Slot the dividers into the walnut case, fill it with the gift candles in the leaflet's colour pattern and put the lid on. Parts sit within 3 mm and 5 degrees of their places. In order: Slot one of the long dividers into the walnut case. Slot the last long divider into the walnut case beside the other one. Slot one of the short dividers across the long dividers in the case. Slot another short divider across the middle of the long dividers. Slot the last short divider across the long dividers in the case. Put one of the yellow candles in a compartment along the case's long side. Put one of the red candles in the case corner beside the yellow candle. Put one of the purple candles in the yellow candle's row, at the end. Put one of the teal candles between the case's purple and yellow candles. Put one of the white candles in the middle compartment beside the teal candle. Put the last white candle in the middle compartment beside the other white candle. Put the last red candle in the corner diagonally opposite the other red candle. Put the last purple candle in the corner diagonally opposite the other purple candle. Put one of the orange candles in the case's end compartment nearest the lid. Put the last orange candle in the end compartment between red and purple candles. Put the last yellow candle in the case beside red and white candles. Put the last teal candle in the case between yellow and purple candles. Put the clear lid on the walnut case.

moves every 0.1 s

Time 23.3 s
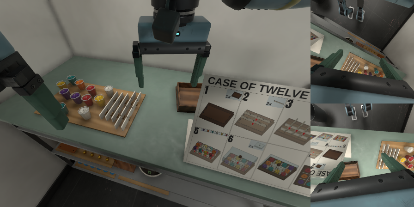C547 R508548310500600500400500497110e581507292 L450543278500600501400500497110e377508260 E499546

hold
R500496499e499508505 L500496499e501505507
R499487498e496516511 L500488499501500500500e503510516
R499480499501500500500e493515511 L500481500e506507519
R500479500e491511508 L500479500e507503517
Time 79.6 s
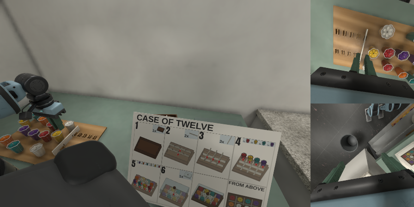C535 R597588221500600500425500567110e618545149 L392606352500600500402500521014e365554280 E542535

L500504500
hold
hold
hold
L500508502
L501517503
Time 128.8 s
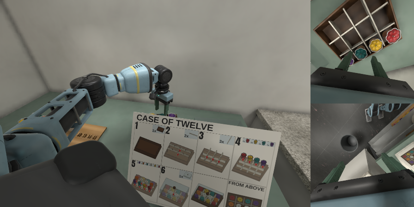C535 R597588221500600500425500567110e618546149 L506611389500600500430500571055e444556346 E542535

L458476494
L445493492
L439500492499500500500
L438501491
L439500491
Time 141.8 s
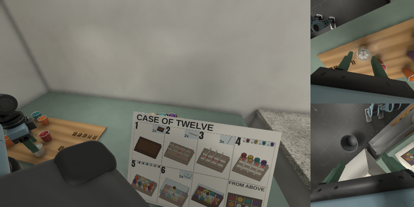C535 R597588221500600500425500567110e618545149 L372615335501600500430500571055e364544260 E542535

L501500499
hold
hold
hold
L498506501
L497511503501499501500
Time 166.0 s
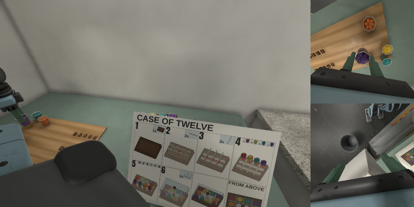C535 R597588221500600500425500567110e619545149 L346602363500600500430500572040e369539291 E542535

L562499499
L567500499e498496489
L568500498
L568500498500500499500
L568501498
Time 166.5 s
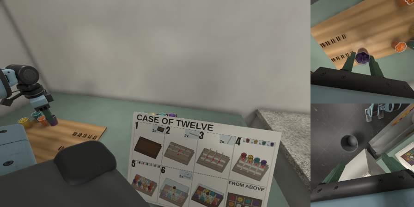C535 R597588221500600500425500567110e618545149 L381601363500600501430499572040e368535286 E542535

L568501499
L568501499e506505520
L568500499500500499500e507508523
L567500499e510509528
L566500499e514511533
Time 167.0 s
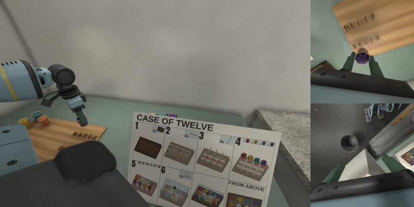C535 R597588221500600500425500567110e619545149 L418602362500600502430499572040e372538297 E542535

L567500499e518514537
L567500499
L566499499
L566500499501500500500
L566500499
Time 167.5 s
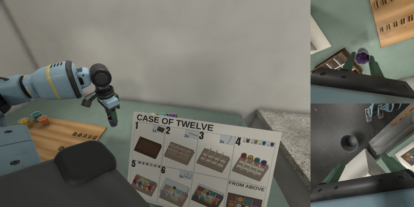C535 R597588221500600500425500567110e619545149 L454602362500600502430499572040e385547319 E542535

L566500499
L560499500
L550500500
L534503499
L519506499e515503508
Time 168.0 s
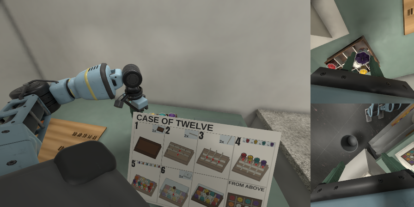C535 R597588221500600500425500567110e618545149 L480603362501600502430499571040e406557336 E542535

L508509500
L502509501
L500507500
L500503500
L500502499
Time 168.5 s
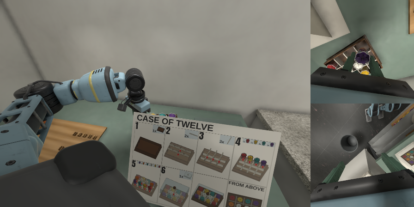C535 R597588221500600500425500567110e619545149 L481606362501600502430499571040e408558337 E542535

hold
L500500500
hold
L500500500
L500506499499501500500
L499515498498500501500
L499522499498500501500
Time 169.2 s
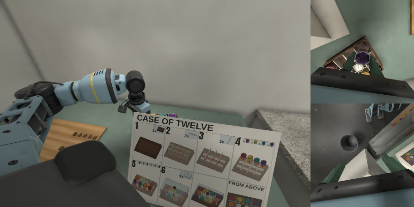C535 R597588221500600500425500567110e619545149 L481610362500600501430499572040e408559337 E542535

L500524500
L500522500
L500517500
L500512500
L500509500
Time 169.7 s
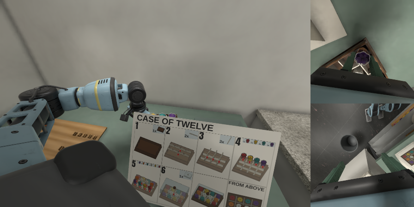C535 R597588221500600500425500567110e618545149 L481620362500600500431500572040e409562336 E542535

L500506500
L500503500
L500501500
hold
hold
L500500500500500500515
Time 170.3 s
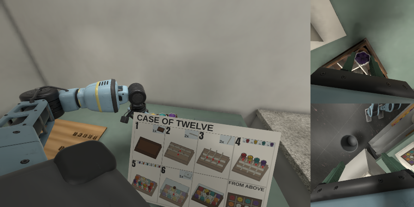C535 R597588221500600500425500567110e619546149 L481622362500600500430500572040e409562336 E542535

hold
hold
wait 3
L500499500500500500480
hold
L500500500
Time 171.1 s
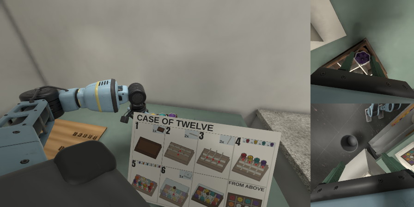C535 R597588221500600500425500567110e619545149 L481622362500600500430500572041e409562336 E542535

hold
hold
L500500500500500500492
hold
hold
L500500500500500500515
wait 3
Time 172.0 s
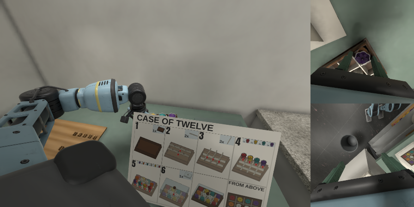C535 R597588221500600500425500567110e619545149 L481622362500600500430500572055e409562336 E542535

hold
hold
L500487500
L497474500
L486465499
L471466497
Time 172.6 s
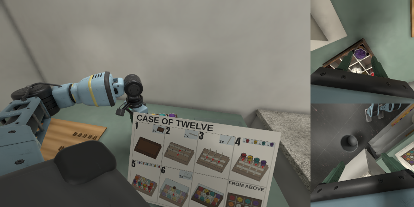C535 R597588221500600500425500567110e618545149 L479612361500600500430500572055e406559335 E542535

L453478496
L441493495
L436500494
L436501494e457474456
L436500494
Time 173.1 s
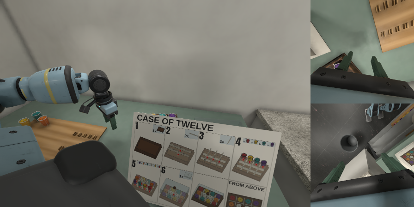C535 R597588221500600500425500567110e619545149 L448607359500600501431499572055e383546317 E542535

L436500494
L436500494
L436500495
L436500495e484487459
L436501495500500499500
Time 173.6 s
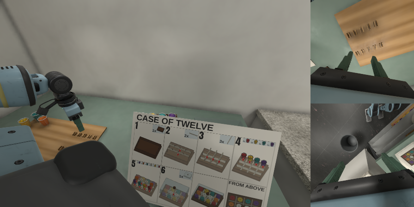C535 R597588221500600500425500567110e618545149 L409606355500600500431500572055e370534293 E542535

L436501495
L436500495
L436500495e494499476
L436500495e495502480
L436500495e496503485
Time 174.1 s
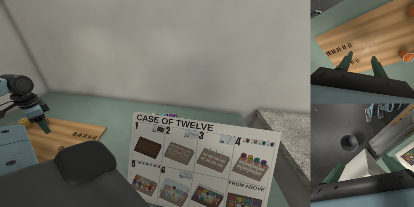C535 R597588221500600500425500567110e618545149 L378606352501600500431501572055e367532278 E542535

L436500496
L435500495501499501500
L436501495
L436501495500500501500
L439501496
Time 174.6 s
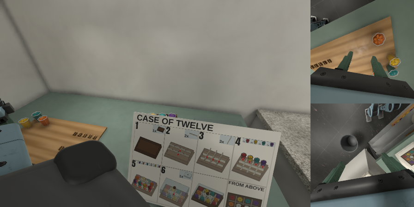C535 R597588221500600500425500567110e618545149 L340607348501600500430500572055e366536277 E542535

L450502497
L463504498
L479508499
L492512501
L498514502
